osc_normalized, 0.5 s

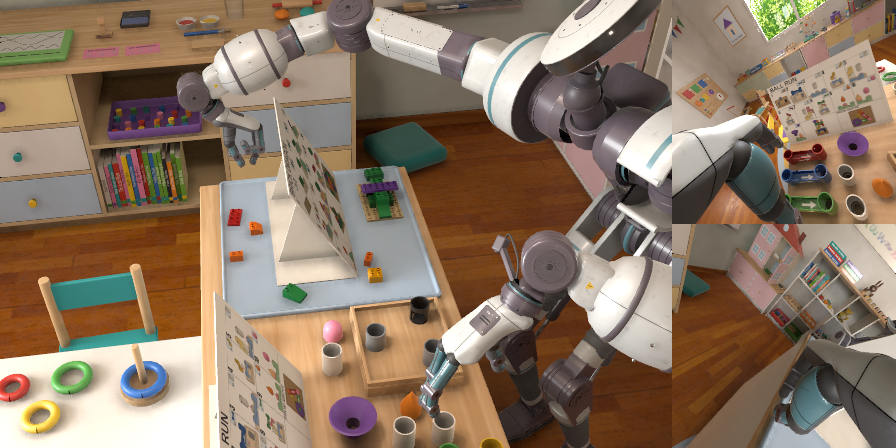R 553 -754 63, 4 18 -98, -97 25 0, 2, tips 22 41 153, 24 73 155, 9 54 92. L 661 299 272, 0 0 -100, -100 0 0, 119, tips 22 14 152, 30 -130 154, 6 -130 154. Camera 1243 889 1255, -40 -67 -63, -85 52 -2

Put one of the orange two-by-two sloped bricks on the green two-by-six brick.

[0.389, 0.206, 0.030, 0.046, 0.005, 0.550, 0.96, 0.001, -0.007, 0.004, 0.001, 0.006, 0.000, 0.000, 0.000, 0.009, 0.000, 0.000, 0.000, 0.000, 0.000, 0.000, -1.00, 0.000, 0.000, 0.000, 0.000, 0.000, 0.000, 0.000, 0.000, 0.000]
